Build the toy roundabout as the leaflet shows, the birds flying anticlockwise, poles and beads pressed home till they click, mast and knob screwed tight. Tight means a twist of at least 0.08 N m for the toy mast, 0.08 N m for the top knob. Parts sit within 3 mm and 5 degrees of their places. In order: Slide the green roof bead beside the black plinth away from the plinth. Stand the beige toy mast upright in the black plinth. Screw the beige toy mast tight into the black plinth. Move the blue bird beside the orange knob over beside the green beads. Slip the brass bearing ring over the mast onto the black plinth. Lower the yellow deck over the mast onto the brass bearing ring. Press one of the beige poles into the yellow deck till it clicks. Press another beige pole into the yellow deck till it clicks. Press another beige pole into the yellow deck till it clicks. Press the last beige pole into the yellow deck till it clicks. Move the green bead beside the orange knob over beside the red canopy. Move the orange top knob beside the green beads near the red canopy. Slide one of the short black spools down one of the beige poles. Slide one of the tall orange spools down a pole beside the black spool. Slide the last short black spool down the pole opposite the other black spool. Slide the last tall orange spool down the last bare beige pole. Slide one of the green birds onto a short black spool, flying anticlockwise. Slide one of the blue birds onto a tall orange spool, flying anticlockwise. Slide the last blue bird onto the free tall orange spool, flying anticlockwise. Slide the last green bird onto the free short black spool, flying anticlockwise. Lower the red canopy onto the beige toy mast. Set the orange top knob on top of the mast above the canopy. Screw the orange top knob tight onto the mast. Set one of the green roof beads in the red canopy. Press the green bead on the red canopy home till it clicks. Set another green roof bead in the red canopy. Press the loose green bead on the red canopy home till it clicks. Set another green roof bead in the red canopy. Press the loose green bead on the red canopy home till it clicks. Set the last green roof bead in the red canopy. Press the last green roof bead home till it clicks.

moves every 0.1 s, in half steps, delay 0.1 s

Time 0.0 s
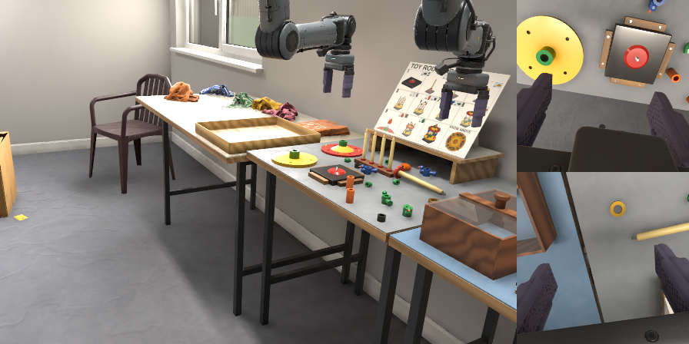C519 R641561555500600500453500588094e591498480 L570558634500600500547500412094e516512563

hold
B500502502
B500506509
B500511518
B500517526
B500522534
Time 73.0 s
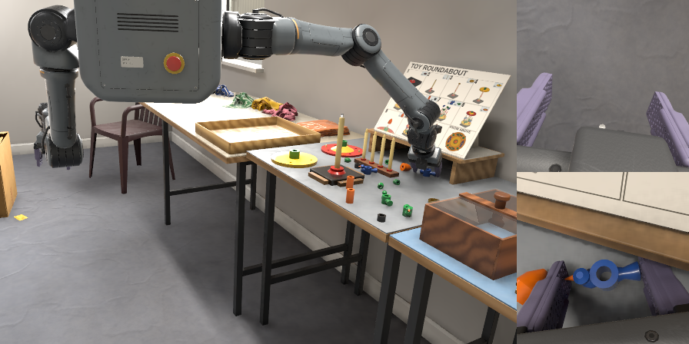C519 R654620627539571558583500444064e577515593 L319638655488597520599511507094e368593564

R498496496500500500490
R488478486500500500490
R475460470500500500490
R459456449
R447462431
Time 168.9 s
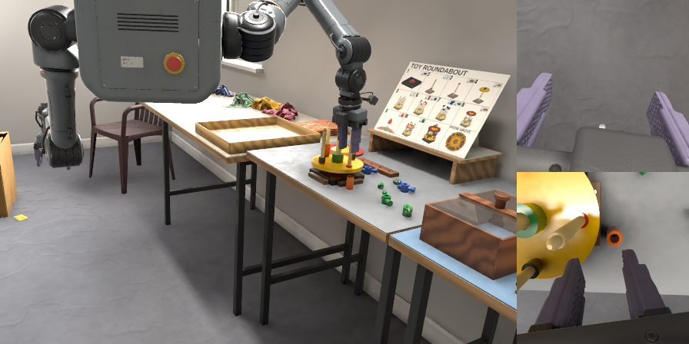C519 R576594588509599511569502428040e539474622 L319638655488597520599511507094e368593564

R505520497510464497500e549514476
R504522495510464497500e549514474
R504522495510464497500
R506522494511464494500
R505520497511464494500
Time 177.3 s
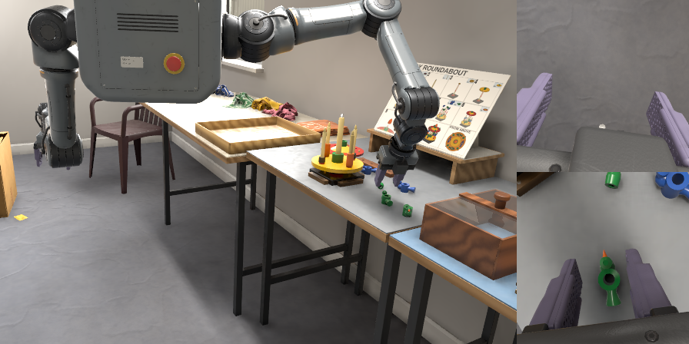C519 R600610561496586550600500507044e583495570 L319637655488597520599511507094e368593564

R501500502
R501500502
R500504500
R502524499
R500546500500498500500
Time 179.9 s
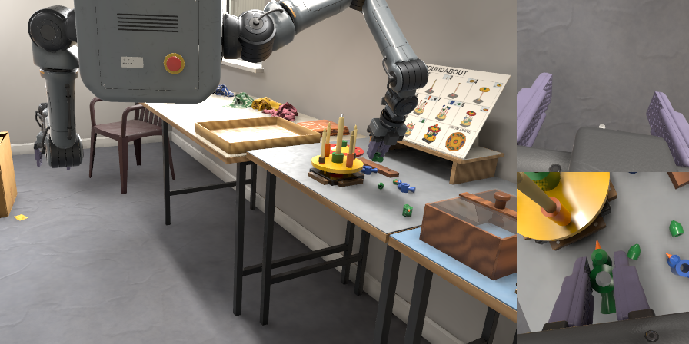C519 R594591588488587548597499526023e570473588 L319638655488597520599511507094e368593564

R479436588500484500500e440440541
R479436588501482502500
R479436588501482502500
R481440583500484500500
R481448576500486500500
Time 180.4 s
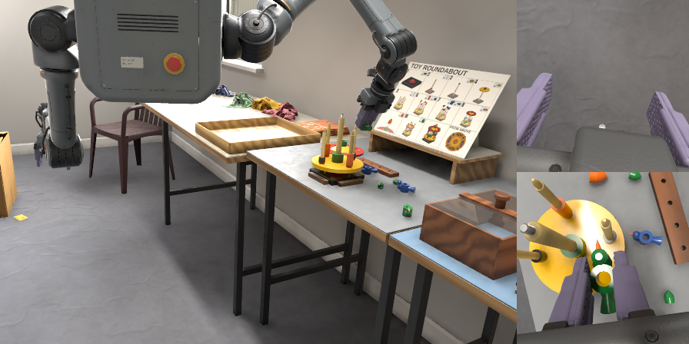C519 R588574612480587545591500541023e553459598 L319638655488597520599511507094e368593564

R485474558503490501500
R493496538503492501500
R498504517
hold
hold
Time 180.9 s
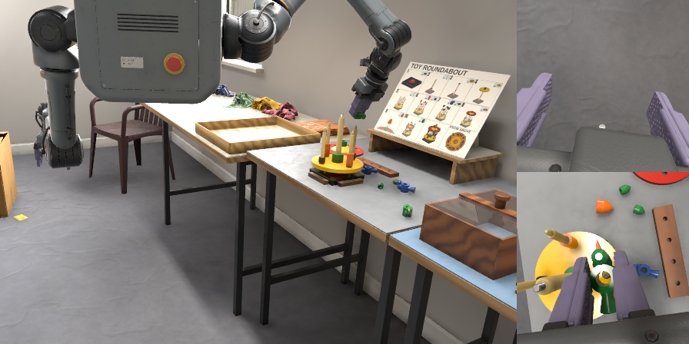C519 R586571621477587544589500546023e550458601 L319638655488597520599511507094e368593564

hold
R499518498
R497536499
R498540501
R500538500e521518498
R500540500
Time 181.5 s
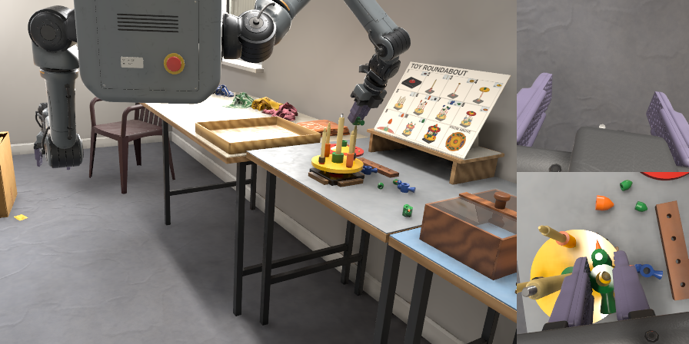C519 R585578621477587544589500546023e554463601 L319637655488597520599511507094e368593564

R500548500
R500570500
R500584500
R502572499
R502550499
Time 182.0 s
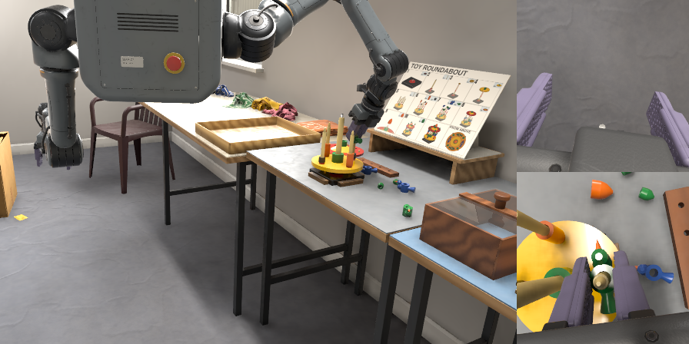C519 R585596621477587544589500546023e563475602 L319638655488597520599511507094e368593564

R500526500500500500500
hold
hold
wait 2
R500500500500500500515
hold
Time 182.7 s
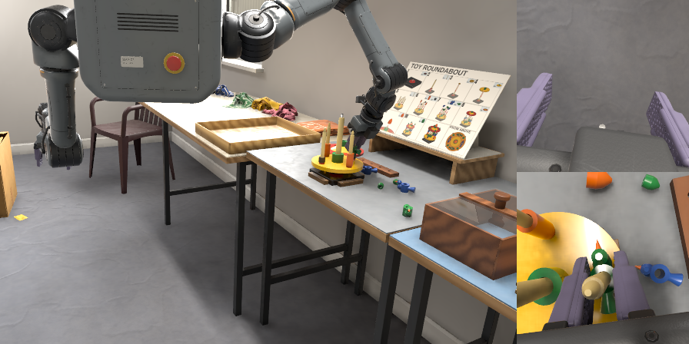C519 R585600621477586545589500546023e564477602 L319638655488597520599511507094e368593564

hold
hold
hold
hold
R501494497
R509470486496500497500
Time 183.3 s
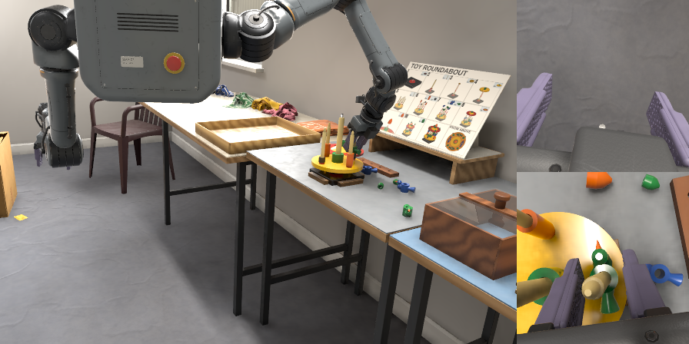C519 R585600621477586545589500546038e564477602 L319638655488597520599511507094e368593564

R515448476491500496500
R510452481479500491500
R504470491469500485500e426460549
R498486501466500482500
R497492506466500482500
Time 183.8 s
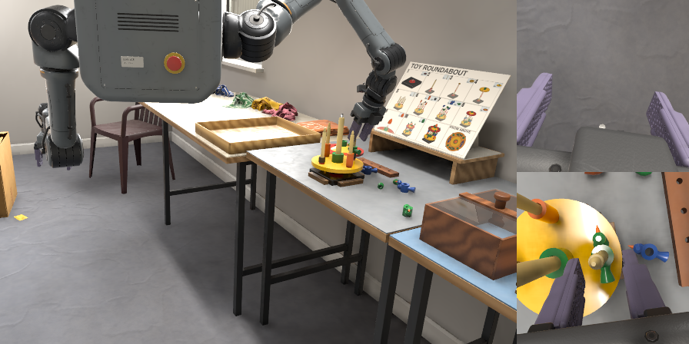C519 R588590617485595529589500546038e548467611 L319638655488597520599511507094e368593564

R497494506466500484500
R497496506469500485500
R498498505477500487500
R497498504484500491500
R500498500
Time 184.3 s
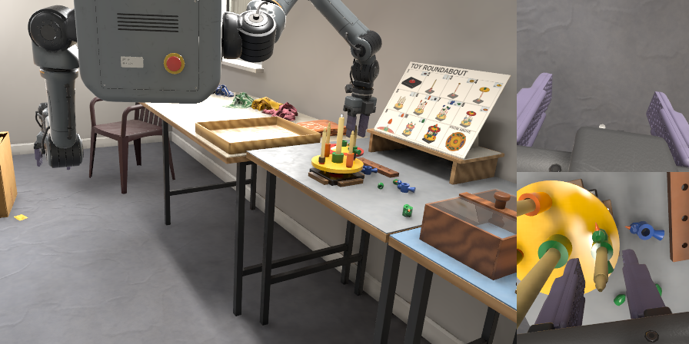C519 R587589619499600503589500546038e531468623 L319637655487597520599511507094e368593564

R500498500497500499500
hold
R500500500500500500462
hold
hold
hold
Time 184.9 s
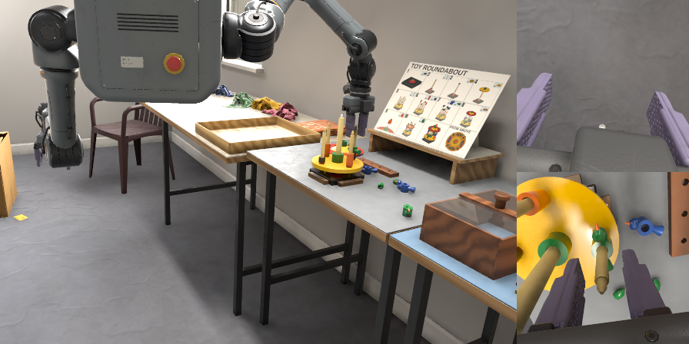C519 R587589619500600500589500546038e530468623 L319638655488597520599511507094e368593564

hold
hold
hold
hold
R500498500
R500494500
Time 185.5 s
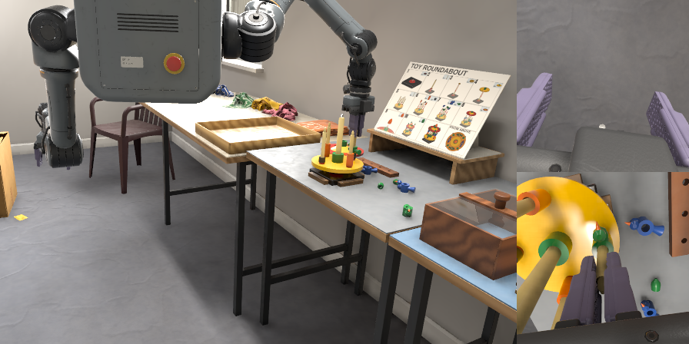C519 R587589619500600500589500546010e530468623 L319638655488597520599511507094e368593564

R503496501
R503504501
R501512502
R500516500
R500520500
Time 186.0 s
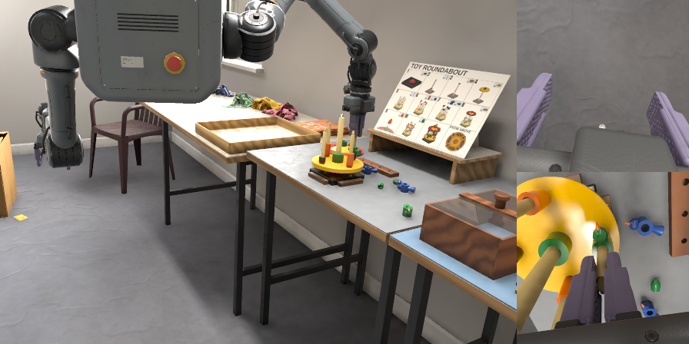C519 R587589619499600500589501546010e531469623 L319638655488597520599511507094e368593564

hold
hold
hold
R497508499
R497500499501500497517
R497500499
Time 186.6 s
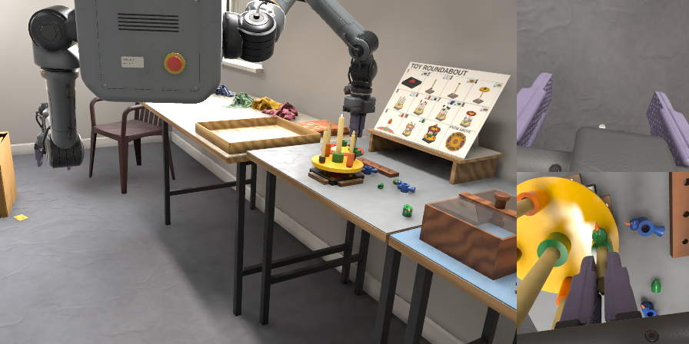C519 R587590619499600499589501546010e531469623 L319638655488597520599511507094e368593564

hold
hold
hold
hold
R500494500
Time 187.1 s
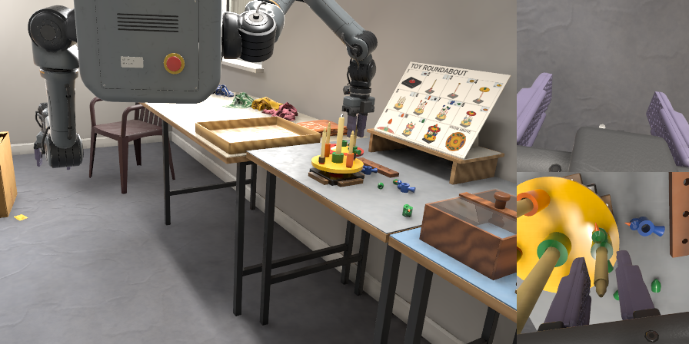C519 R587590619500600500589500546027e530469624 L319637655488597520599511507094e368593564

R500468500e492476489
R500440500500496500503e481458481
R504424503500486500500
R509426504500476500504
R528448510500470500500
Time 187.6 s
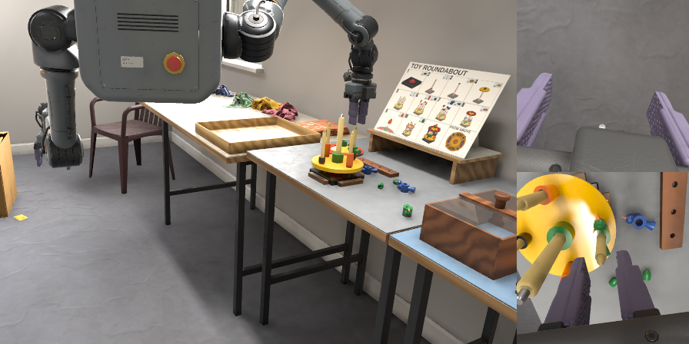C519 R588574619500600500584500555027e525460620 L319638655488597520599511507094e368593564

R544476515500466500506
R551500516500464500500
R550516517500464500500
R537534514500464500500
R525546509500464500505
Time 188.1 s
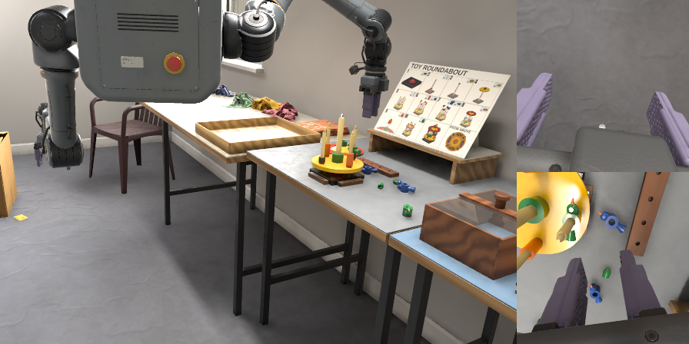C519 R599574623500600500564500577033e532464620 L319638655488597520599511507094e368593564

R516556505500464500500e528542510
R509562504500464500500
R505566502502464499500
R501570502502464499504
R500572500500464500500
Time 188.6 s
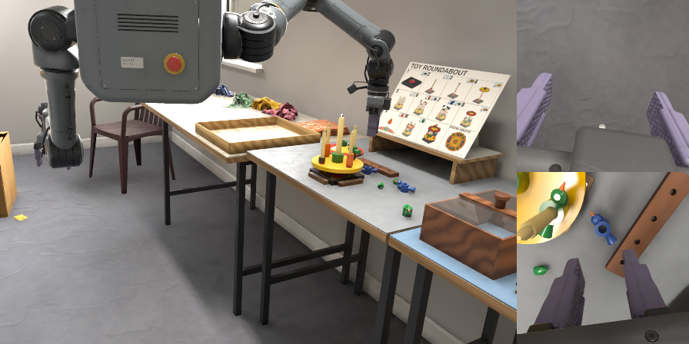C519 R602592625500600500530500595042e539480625 L319637655488597520599511507094e368593564

R500572500500464500500
R500566500500468500500e515548508
R499560498500470500500
R500546500502476499500
R500532500502484499503
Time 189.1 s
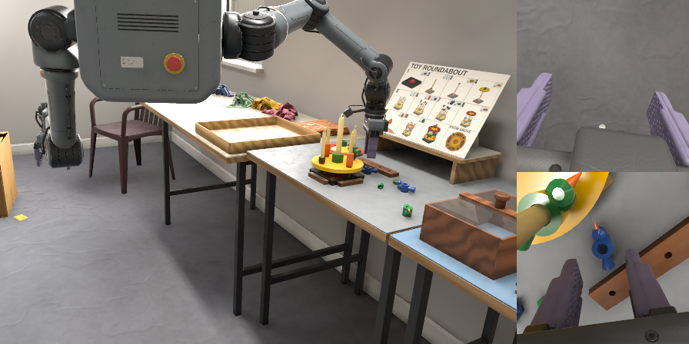C519 R602609624500600500501500600042e543494628 L319638655488597520599511507094e368593564

R500516500
hold
R500498500500500500500
R500498500
hold
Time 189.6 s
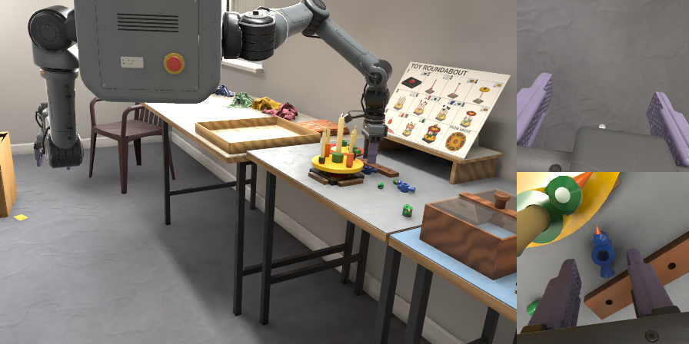C519 R602611624500600500498500600045e543496628 L319638655488597520599511507094e368593564

hold
R503524501
R503548501
R499550498
R499538498
R500522500
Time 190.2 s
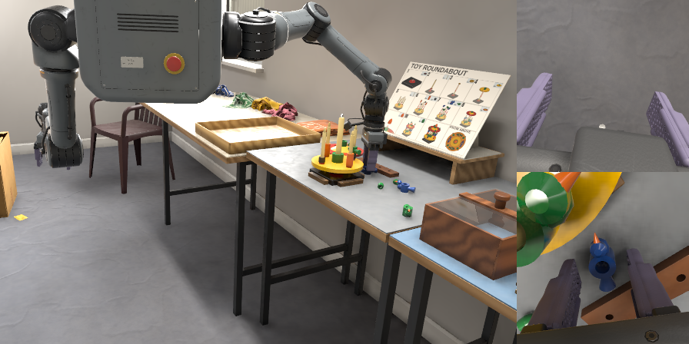C519 R602619624500600500498500600045e545501628 L319638655488597520599511507094e368593564

hold
hold
R500500500500500500460
R500500500500500500460
R500500500500500500460
hold
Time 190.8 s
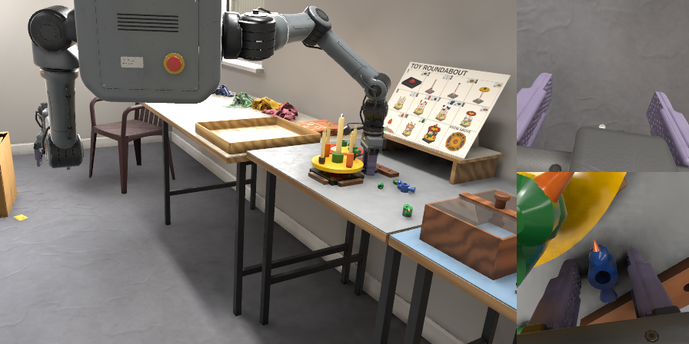C519 R602622624500600500498500600040e545504628 L319638655488597520599511507094e368593564

R500500500500500500467
hold
R500494500
R500470500
R501444502500498500500e488458502
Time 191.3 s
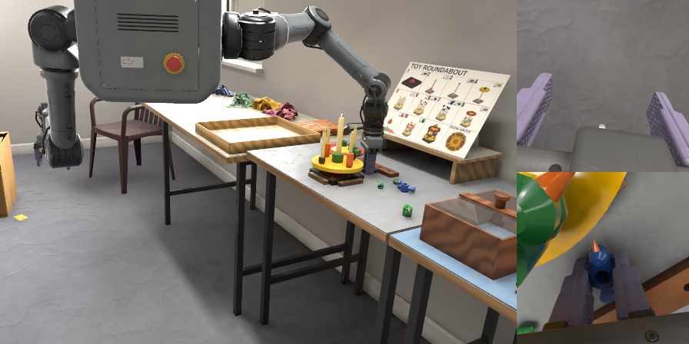C519 R602621624500600500498500600023e545502628 L319638655488597520599511507094e368593564

R501422502500494500500e484442500
R500408500498490501500
R500400500498486501500
R498398501500482500500
R491398500500480500500e469440496
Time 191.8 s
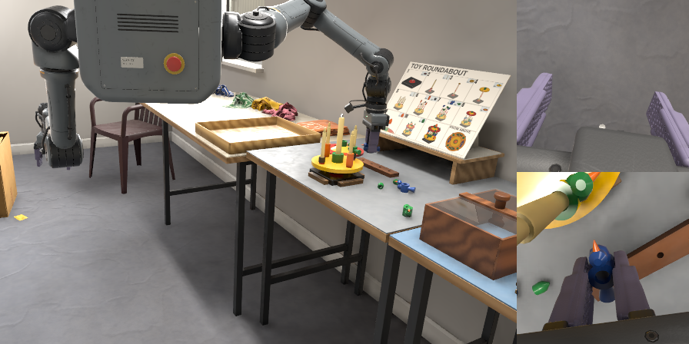C519 R602597624500600500489500599023e538486628 L319638655488597520599511507094e368593564

R478402501498480501500e460440497
R454416502498478501500e441450504
R428434502501476502500e422458510
R409458503501478502500e410470514
R400482504498480501500e404484515
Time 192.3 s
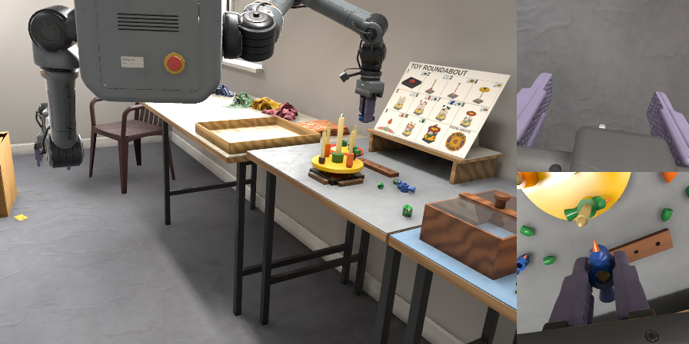C519 R590574625500600501468499595023e519473629 L319638655488597520599511507094e368593564

R403494504498482501500e407492513
R413500503498484501500e418496508
R433502502498488501500
R455502501500492500500
R478500501
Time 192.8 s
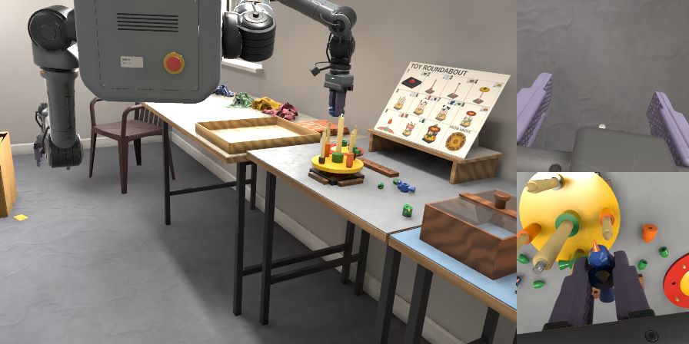C519 R567573625500600500455500589023e499472631 L319638655488597520599511507094e368593564

hold
hold
hold
R500516500499500503500
R498532501
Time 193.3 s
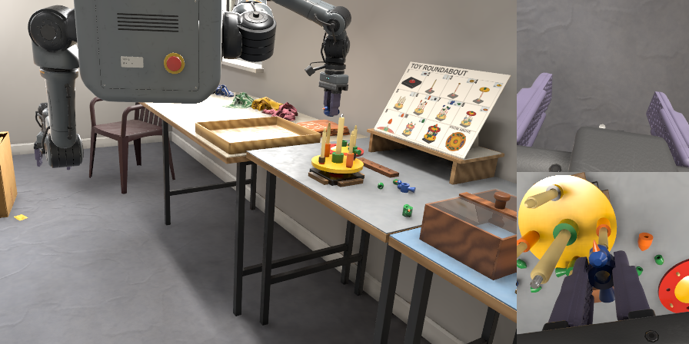C519 R566573626500600500454500589023e499473631 L319638655488597520599511507094e368593564

R501536502
R500534500
R500532500
R500534500
R499548503e516528509
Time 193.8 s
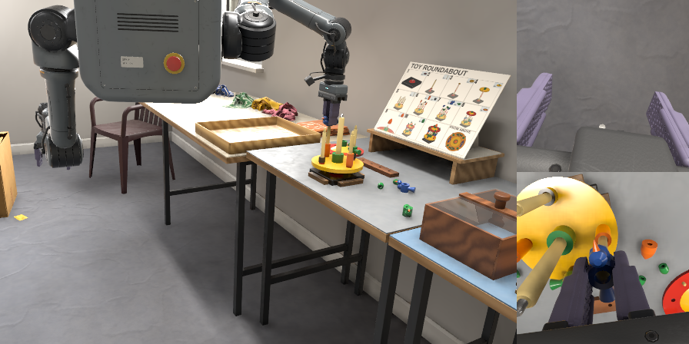C519 R566583626499600500454500589023e502479634 L319638655488597520599511507094e368593564

R500562500e516532512
R499556498
R500540500
R500522500
R500506500
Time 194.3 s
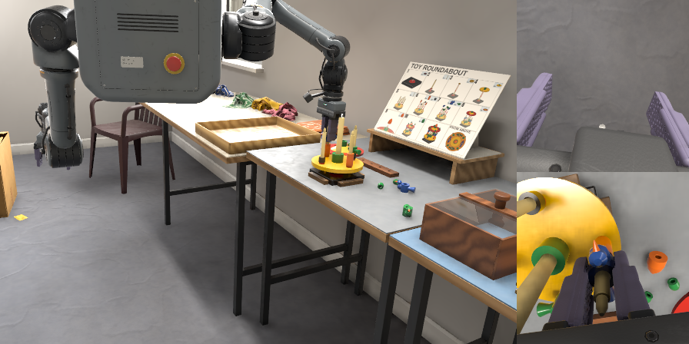C519 R566596626499600500454500589023e505486637 L319638655488597520599511507094e368593564

hold
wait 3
R500500500500500500515
hold
hold
hold
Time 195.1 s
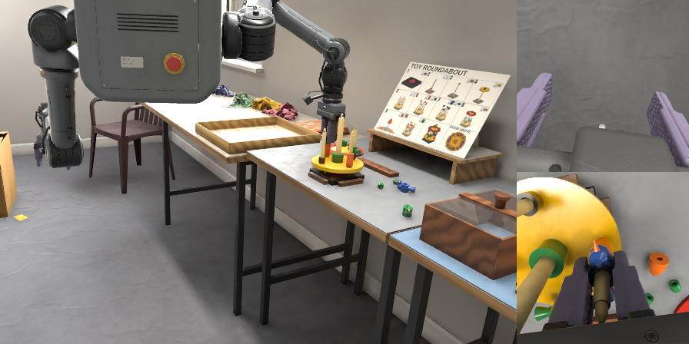C519 R566596626499600500454500589029e505486637 L319638655488597520599511507094e368593564

hold
hold
R500486500
R502458499
R502454499501500497462
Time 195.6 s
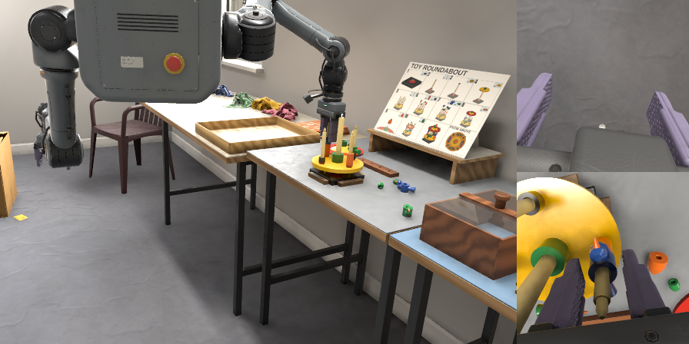C519 R566592626499600500454500589038e504484636 L319638655488597520599511507094e368593564

R502476499
hold
hold
hold
hold
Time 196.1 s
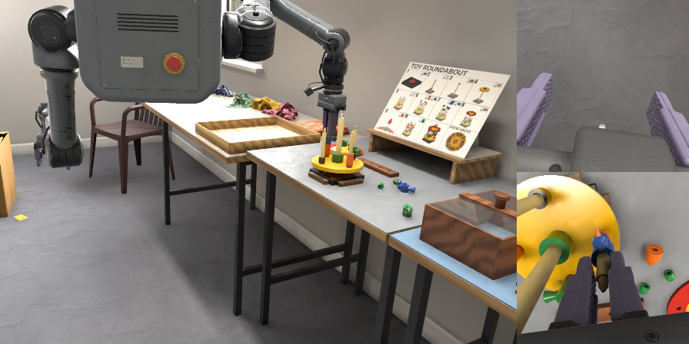C519 R566589626500600500454500589011e503482635 L319638655488597520599511507094e368593564

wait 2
R500498500
R500494500
R500498500
R500506500
R500514500
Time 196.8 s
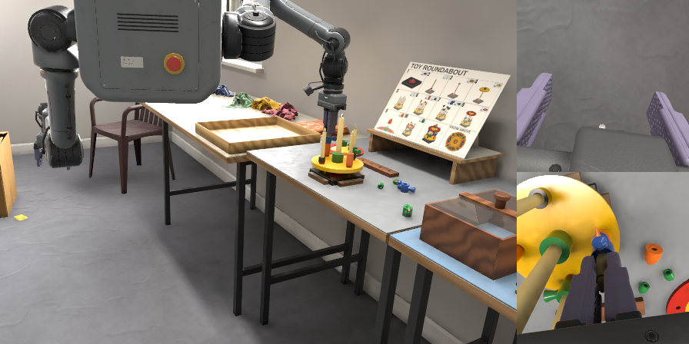C519 R566589626500600500454500589010e502482635 L319638655488597520599511507094e368593564

R500518500
R499518498
hold
hold
R495508496
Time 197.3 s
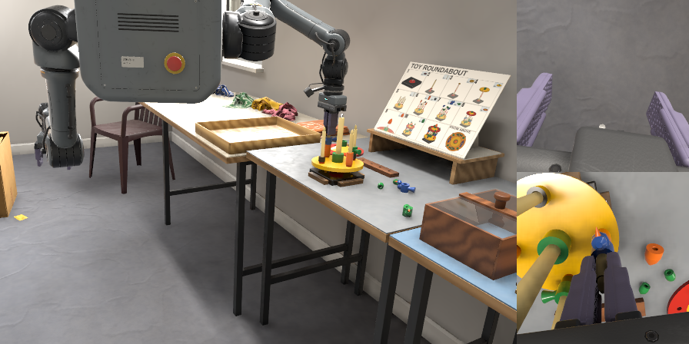C519 R566590626501600500454500589010e503483636 L319638655488597520599511507094e368593564

R495502496501500502518
R496500497
hold
hold
hold
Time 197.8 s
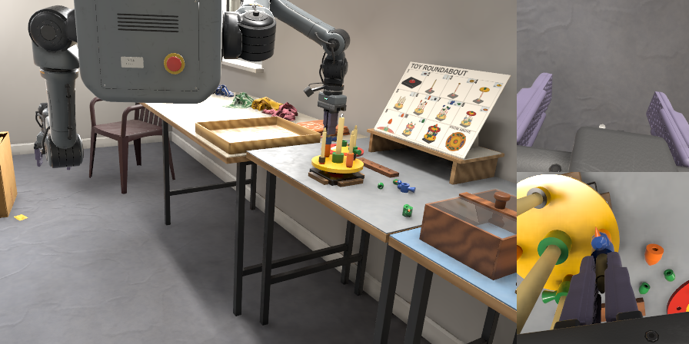C519 R566589626500600500454500589019e502483636 L319638655488597520599511507094e368593564

hold
R504496503
R522480511
R543460520500502500500e528474489
R550440521500508500500e534462482
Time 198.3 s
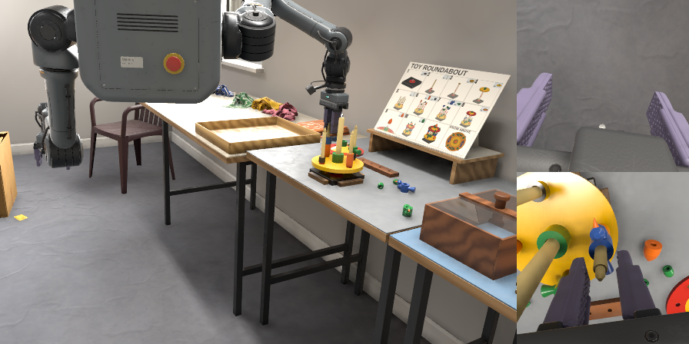C519 R569587627500600500454500589028e504482635 L319637654488597520599511507094e368593564

R550430512500516500503e530458479
R553448481500526500500e540468481
R561472449500534500505e558480481
R569488429500536500500e571492480
R573496425500536500500e578494476
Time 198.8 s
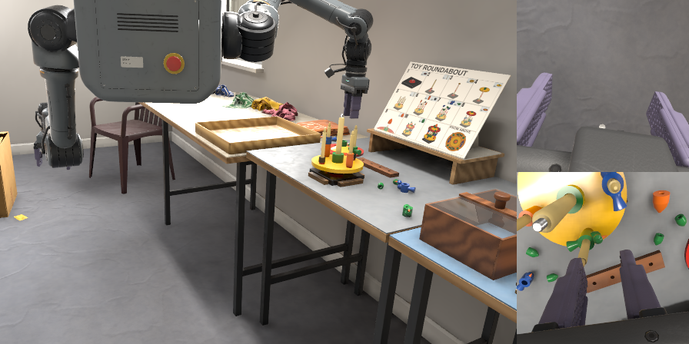C519 R586573620500600500478500598033e519473629 L319638655488597520599511507094e368593564

R572508427500538500500e582502474
R569520429500538500504e582510472
R564534434499536498500e581516468
R562546437499536498503e578522467
R554560444500538500500
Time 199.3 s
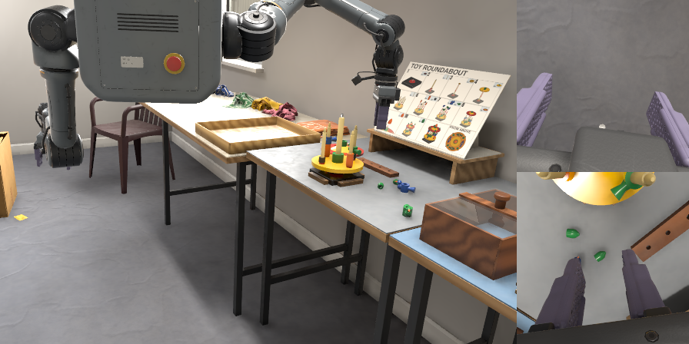C519 R605580601500600500514500599040e542475621 L319638655488597520599511507094e368593564

R550572449500538500500
R547582452499536498500
R544584456499536498504
R539582459502534499500
R535574463502530499500
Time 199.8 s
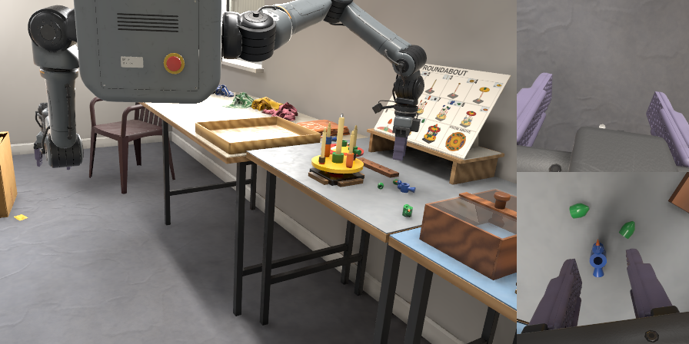C519 R617600590499600500544500590044e558486613 L319637655488597520599511507094e368593564

R528556471499522498500
R518538483499516498500
R510520493
hold
hold
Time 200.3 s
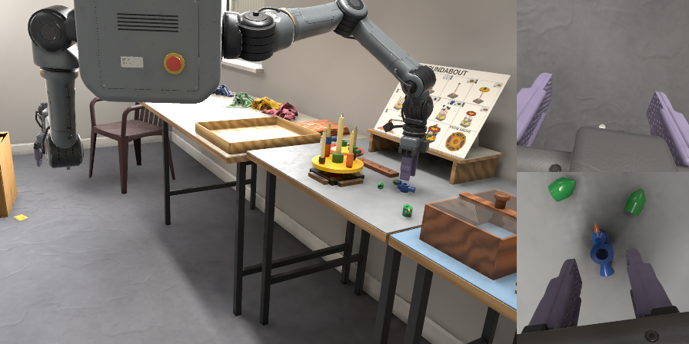C519 R623611584500600500558500582044e568495605 L319638655488597520599511507094e368593564

hold
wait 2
R498524501e509508491
R498548501
R499550498
R499538498
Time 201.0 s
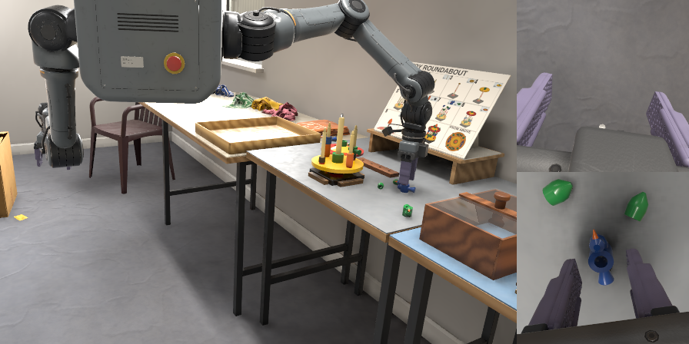C519 R622618584500600500558500582044e570498604 L319638655488597520599511507094e368593564

R500520500
R501506502
hold
R500500500500500500460
R499500498500500500460
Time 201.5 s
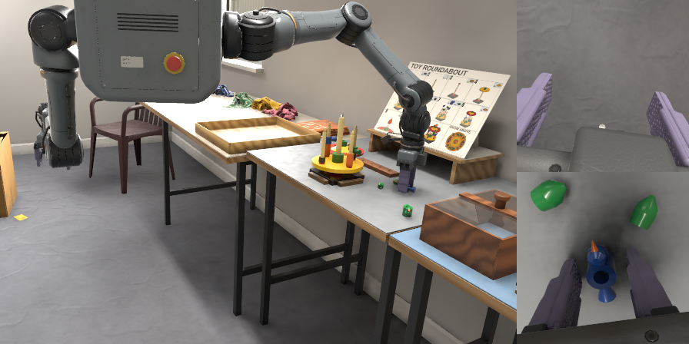C519 R622622584500600500558500582044e570500603 L319638655488597520599511507094e368593564

R500500500500500500460
R500500500
hold
R500500500500500500470
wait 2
R500494500
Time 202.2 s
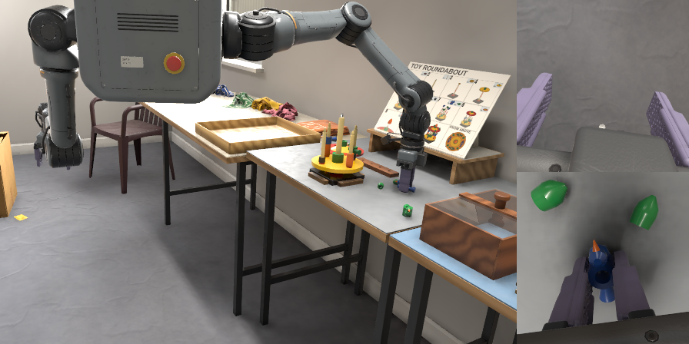C519 R622622584500600500558500582023e570500603 L319638655488597520599511507094e368593564

R498470501500504500500
R495444503500510500500
R491436505500522500500
R487440505500532500500
R482448505501536502500
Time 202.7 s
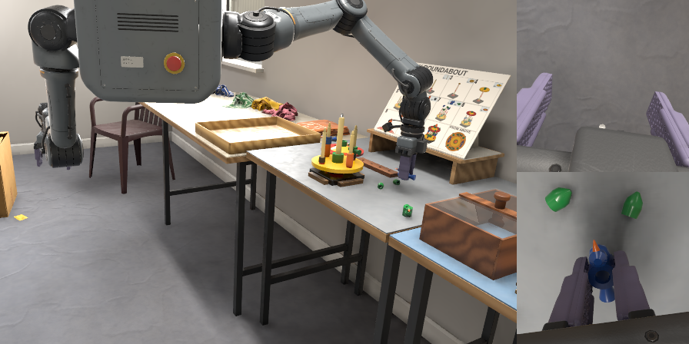C519 R620609585501600500570499572023e566491606 L319638655488597520599511507094e368593564

R482456505501536502500e484454500
R482460505500536500500
R482460505500538500500
R482460505498538501500
R484460504498536501500
